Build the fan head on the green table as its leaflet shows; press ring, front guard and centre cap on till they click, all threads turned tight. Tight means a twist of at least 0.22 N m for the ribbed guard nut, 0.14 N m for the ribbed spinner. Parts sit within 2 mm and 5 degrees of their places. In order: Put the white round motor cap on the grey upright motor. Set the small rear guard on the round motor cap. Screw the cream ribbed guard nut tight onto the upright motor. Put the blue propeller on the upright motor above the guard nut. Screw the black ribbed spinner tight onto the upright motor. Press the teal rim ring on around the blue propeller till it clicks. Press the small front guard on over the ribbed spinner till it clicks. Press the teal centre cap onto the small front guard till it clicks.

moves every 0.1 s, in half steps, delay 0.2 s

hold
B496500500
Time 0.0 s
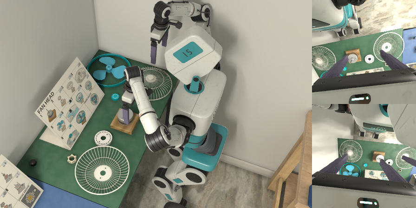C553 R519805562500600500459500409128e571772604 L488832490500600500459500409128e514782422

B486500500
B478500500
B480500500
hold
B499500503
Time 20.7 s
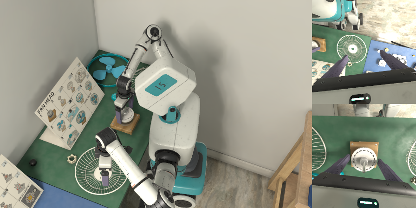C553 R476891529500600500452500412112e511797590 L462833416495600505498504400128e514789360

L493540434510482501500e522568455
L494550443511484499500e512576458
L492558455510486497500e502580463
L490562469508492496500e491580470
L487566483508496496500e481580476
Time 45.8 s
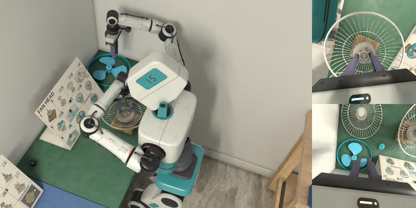C553 R459854609500600500470500404024e531806605 L476883529500600500401500486046e440825463

hold
L500500500
hold
hold
hold
L500500500500500500513
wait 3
L500500500500498500500
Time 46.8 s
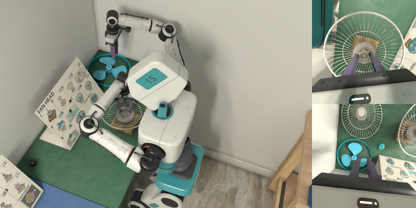C553 R459855609500600500470500404024e531806605 L476883529500600500400500496046e440825463

L500500500500464500500
L500500500500422500500
L500500500500400500500
L500500500500396500500
L500500500500396500500
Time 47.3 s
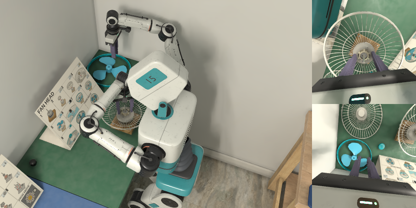C553 R459855609500600500470500404024e531806605 L476883529500600500403500477059e440824463

L500500500500396500500
L500500500500396500500
L500500500500394500500
L500500500500394500500
L500500500501396498500e506474494
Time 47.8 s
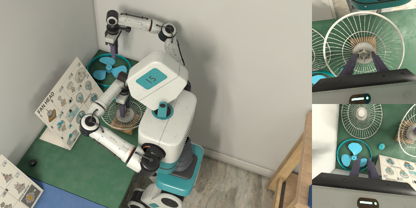C553 R459854609500600500470500404024e531806605 L476883529500600500476500403059e441820462

L500500500500396500500
L500498500500396500500
L502500501500396500500
L500500500502396501500
L500500500502396501500
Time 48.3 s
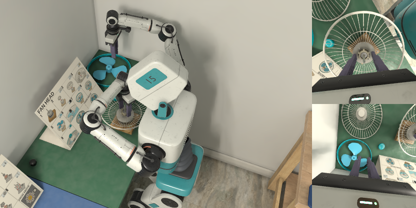C553 R459855609500600500470500404024e531806605 L476883529500600499562500422059e443813462

L500500500500396500500
L500500500500396500500
L500500500500394500500e516466495
L500498500500394500500
L500498500500396500500
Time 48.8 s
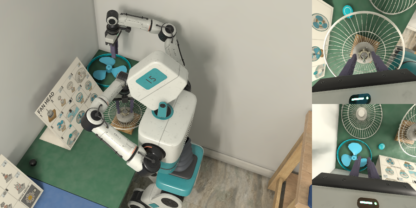C553 R459855609500600500470500404024e531806605 L476883529500600500598500521059e446806461

L500500500500396500500
L500500500500396500500
L500500500500396500500
L500500500500396500500
L500500500500396500500
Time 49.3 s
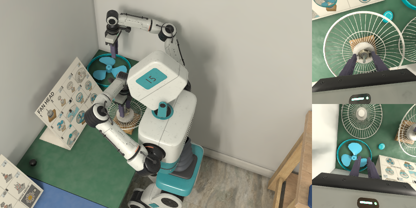C553 R459855609500600500470500404024e531806605 L476883529500600500544500590059e451797460

L500500500499398502500
L500500500499432502500
L500500500500474500500
L500500500
L500500500500502500460
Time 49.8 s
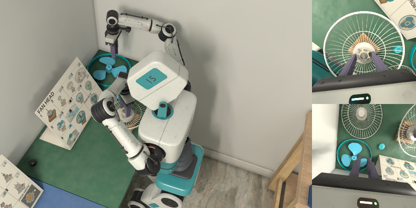C553 R459855609500600500470500404024e531806605 L476883529500600500451500587059e459790460

L500500500500502500460
L500500500500500500460
hold
L500500500500500500490
L500500500500500500490
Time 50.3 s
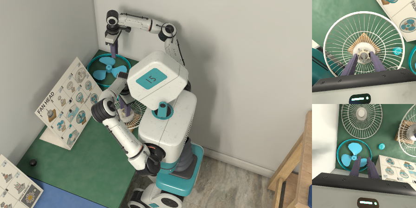C553 R459854609500600500470500404024e531806605 L476883529500600500447500585051e459790460

L500500500500502500490
L500500500500520500500
L500500500500546500500
L500500500500572500500
L500500500500592500500
L500500500500602500500
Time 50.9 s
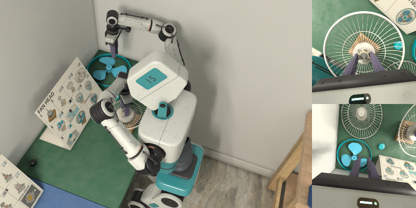C553 R459855609500600500470500404024e531806605 L476883529500600500469500595046e457791460

L500500500500604500500
L500500500500602500500e479526499
L501500498500602500500
L501500498498604499500
L501500498498604499500
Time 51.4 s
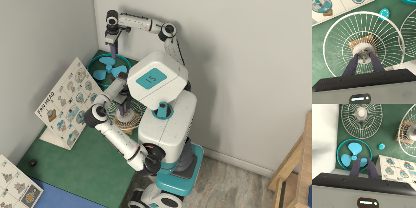C553 R459855609500600500470500404024e531806605 L476883529500600500553500585046e450799460

L501500498500604500500
L499500497498604499500
L499500497498602499500
L499500497500602500500
L499500497498604499500
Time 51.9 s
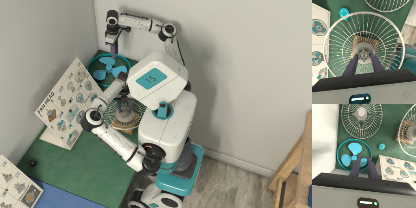C553 R459855609500600500470500404024e531806605 L476883529500600500600500491046e445808461

L499500497498604499500e494518504
L498500499500604500500
L498500499499602502500
L496500499499602502500
L496500499500604500500
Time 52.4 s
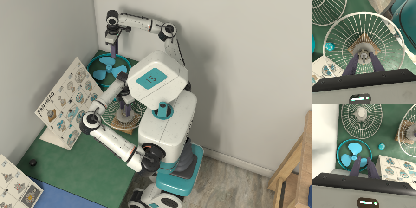C553 R459854609500600500470500404024e531806605 L476884529500600500555500417046e442815461

L496500499499604502500
L498500499499604502500
L498500499500604500500
L497500501499602502500
L497500501499602502500
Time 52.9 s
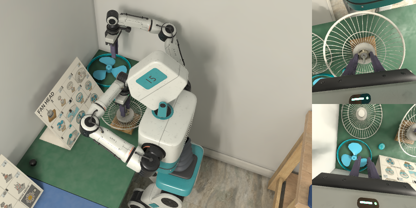C553 R459855609500600500470500404024e531806605 L476884529501600500451500413046e440821463

L497500501500604500500
L497500501500604500500
L497500501500602500500
L497500501500582500500
L499500502500554500500
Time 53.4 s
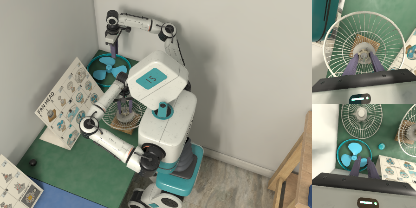C553 R459854609500600500470500404024e531806605 L476884529500600500400500493046e440826464

L499500502500528500500
L499500502500510500500
hold
hold
L499500502500500500513
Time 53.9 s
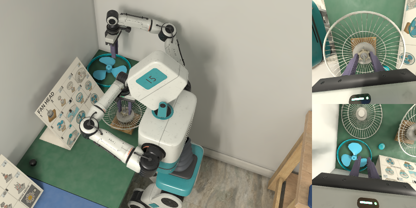C553 R459854609500600500470500404024e531806605 L476884529500600500404500529046e439828464

hold
hold
hold
hold
hold
L501500498500482500500
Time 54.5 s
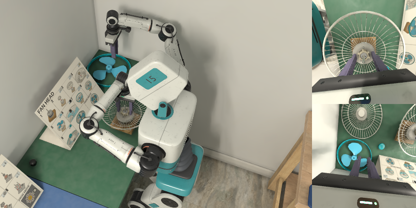C553 R459855609500600500470500404024e531806605 L476884529500600500404500529059e439828464

L500500500500442500500e501484496
L500500500500408500500
L500500500500396500500
R500500500 L500500500500396500500
L500500500500396500500
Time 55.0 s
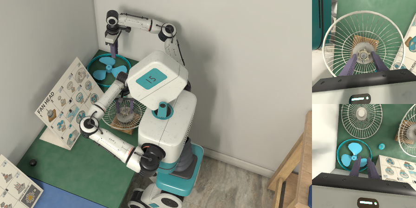C553 R459855609500600500470500404024e531806605 L476884529500600500401500489059e440825464

L500500500500396500500
L502500501500396500500
L500498500500394500500
L500500500500394500500
L500500500500396500500
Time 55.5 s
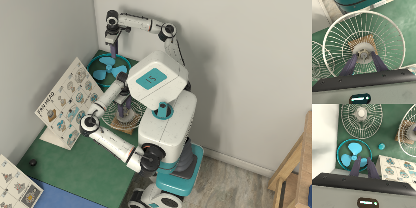C553 R459855609500600500470500404024e531806605 L476884529500600500455500411059e440821463

L500500500500396500500
L500500500502396501500e506474494
L500500500502396501500
L501500498500396500500
L500500500500396500500
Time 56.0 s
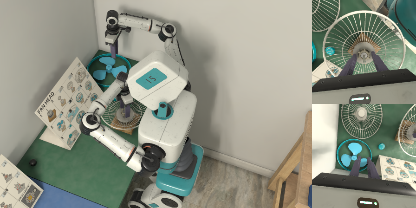C553 R459855609500600500470500404024e531806605 L476884529500600500552500415059e442816462

L500500500500396500500
L502500501501396498500
L500500500500394500500e514468496
L500498500500394500500
L500498500502396501500
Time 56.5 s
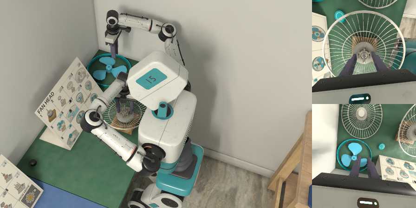C553 R459855609500600500470500404024e531806605 L476884529500600500600500498059e444809461

L500500500500396500500
L500500500500396500500
L500500500500396500500
L500500500500396500500
L500500500500396500500
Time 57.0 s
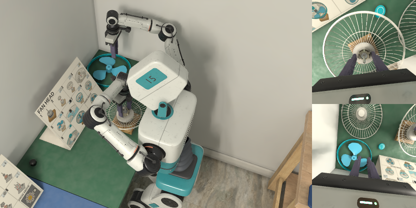C553 R459855609500600500470500404024e531806605 L476884529500600500555500584059e449801460

L500500500500412500500
L500500500500454500500
L500500500500488500500
hold
L500500500500500500460
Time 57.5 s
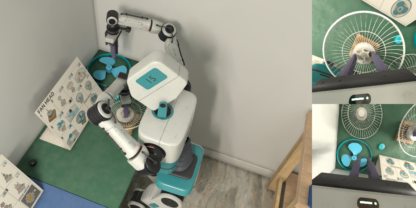C553 R459855609500600500470500404024e531806605 L476884529500600500477500597059e454794460

L500500500500500500460
L500500500500500500460
L500500500500500500460
L500500500500500500490
L500500500500500500490
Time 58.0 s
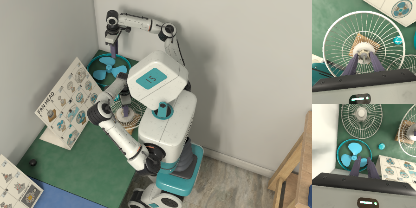C553 R459855609500600500470500404024e531806605 L476884529500600500477500597046e454794460

L500500500500510500490
L500500500500534500500
L500500500500560500500
L500500500500584500500e485520501
L500500500500598500500
L500500500500604500500
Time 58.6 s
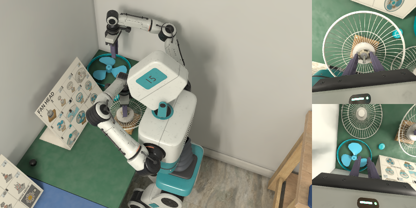C553 R459855609500600500470500404024e531806605 L476884529500600500502500600046e452796460

L501500498500606500500
L501500498500604500500
L501500498500604500500
L501500498500606500500
L499500497500606500500
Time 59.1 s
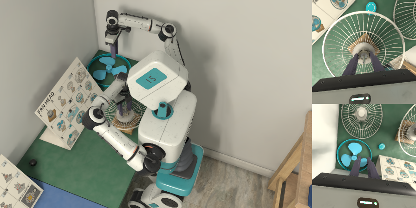C553 R459855609500600500470500404024e531806605 L476884529500600500584500554046e447804461

L499500497500604500500
L499500497500604500500
L499500497500606500500
L499500497500606500500e493518502
L498500499500604500500
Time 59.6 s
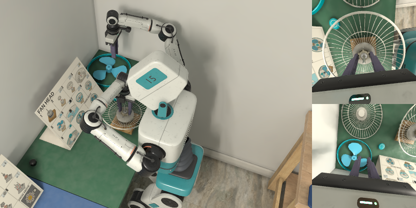C553 R459855609500600500470500404024e531806605 L476884529500600500594500467046e443813461

L498500499500604500500
L498500499500606500500
L498500499500606500500
L498500499500604500500
L498500499500604500500
